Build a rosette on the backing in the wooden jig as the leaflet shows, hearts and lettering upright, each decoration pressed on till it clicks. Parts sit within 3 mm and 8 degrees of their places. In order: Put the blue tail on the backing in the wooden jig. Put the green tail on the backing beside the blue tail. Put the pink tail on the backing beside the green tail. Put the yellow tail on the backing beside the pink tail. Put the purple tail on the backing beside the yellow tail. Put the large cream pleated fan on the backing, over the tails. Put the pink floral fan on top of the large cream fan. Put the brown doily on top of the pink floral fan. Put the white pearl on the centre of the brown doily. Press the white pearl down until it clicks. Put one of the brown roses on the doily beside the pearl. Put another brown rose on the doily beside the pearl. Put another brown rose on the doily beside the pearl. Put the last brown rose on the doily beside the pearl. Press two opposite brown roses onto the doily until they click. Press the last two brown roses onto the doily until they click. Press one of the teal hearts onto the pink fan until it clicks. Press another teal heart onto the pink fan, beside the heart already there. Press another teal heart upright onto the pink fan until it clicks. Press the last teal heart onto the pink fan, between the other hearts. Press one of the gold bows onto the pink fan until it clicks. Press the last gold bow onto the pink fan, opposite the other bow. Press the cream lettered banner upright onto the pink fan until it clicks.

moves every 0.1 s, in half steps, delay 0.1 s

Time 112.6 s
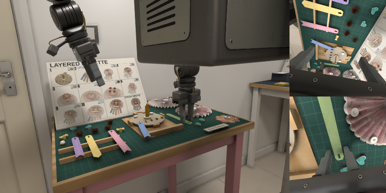C513 R539570425500600500587500550030e582468453 L459523401528595514455500590110e399440347

R502502499500500500493
hold
R502502500
hold
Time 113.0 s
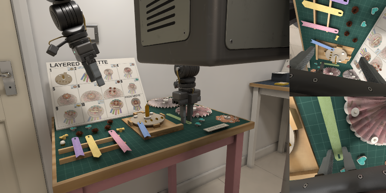C513 R539570424500600500587500550023e582468453 L459523401528595514455500590110e399440347

hold
hold
R502502500500500500497
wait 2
R502502500500500500497
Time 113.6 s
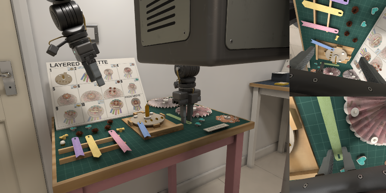C513 R539570424500600500587500550022e582468453 L459523401528595514455500590110e399440347

hold
R500502500
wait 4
R500500500
R500496500
R500492500
R500486498
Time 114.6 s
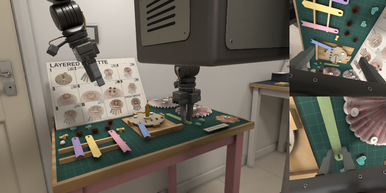C513 R539570424500600500587500550022e582468453 L459523401528595514455500590110e399440347

R498478489
R496472474500502500500
R488466438500506500500
R481464405500510498500
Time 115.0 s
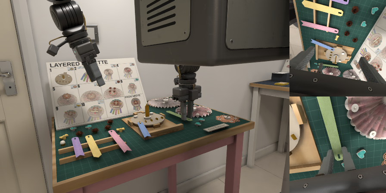C513 R539565421500600500587500549022e581466453 L459523401528595514455500590110e399440347

R467466385500512498500
R451472386500514500500e376490450
R424484404500514500500e376492442
R400496429498514500500
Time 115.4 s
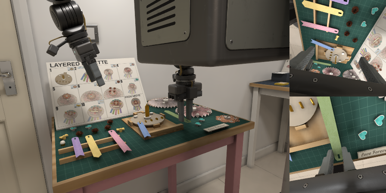C513 R531559399500600500591500541022e562464447 L459523401528595514455500590110e399440347

R394504453498512500500
R407506468500510500500
R433504480500506500500
R458502486
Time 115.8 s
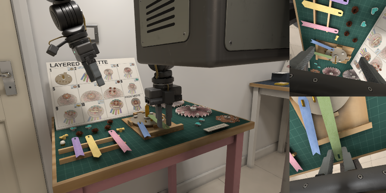C513 R511560390501600500594499534022e543465435 L459523401528595514455500590110e399440347

R481502493500502502500
hold
hold
hold
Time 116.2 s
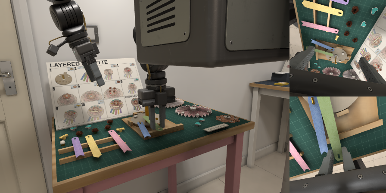C513 R507560388500600500595500533022e539465432 L459523401528595514456500590110e399440347

hold
R500510500
R500520500
R500522500
R500514500
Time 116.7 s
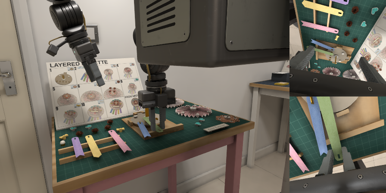C513 R507562388500600500594500533022e540467432 L459523401528595514455500590110e399440347

R500510500
R500508500
R502508500
R502506500
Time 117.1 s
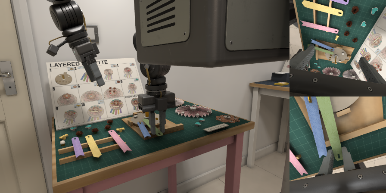C513 R507565388500600500594500533022e540469432 L459523401528595514455500590110e399440347

hold
hold
hold
R500492500
R500484500
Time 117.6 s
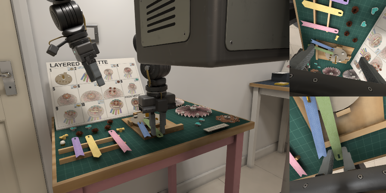C513 R507565389500600500594500533022e540470432 L459523401528595514455500590110e399440347

R500482500
R500486500
R500492500
hold
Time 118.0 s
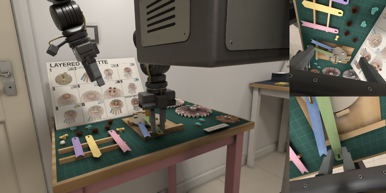C513 R507562389500600500594500533022e540467432 L459523401528595514455500590110e399440347

hold
R500504500492500498500
R500508498487500495500
R500510500
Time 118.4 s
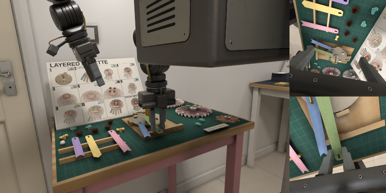C513 R507562389501600498594500533022e540467433 L459523401528595514455500590110e399440347

R500508500496500499500
R500508500
R502508500
R502508500
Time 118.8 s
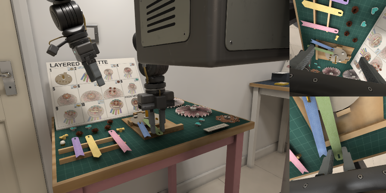C513 R507564389502600494594500533022e542469434 L459523401528595514455500590110e399440347

R500506500
R500504498
hold
hold
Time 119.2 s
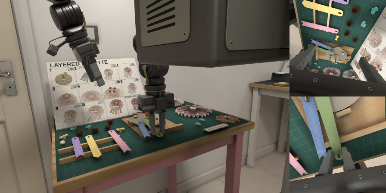C513 R507565389502600494594500533022e542470434 L459523401528595514455500590110e399440347

hold
R500492500
R500484500
R500482500
